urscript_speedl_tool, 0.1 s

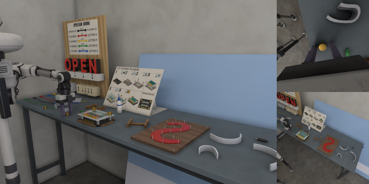R -449 391 1277, 0 100 1, 54 -1 84, 44. Base. Camera 406, 0 21 98, 100 2 0

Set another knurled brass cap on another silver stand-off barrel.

speedl(in_tool([0.000, 0.000, 0.000, 0.00, 0.00, 0.00]), a=5)
rq_move(246)
set_base([0.000, 0.000, 0.00])
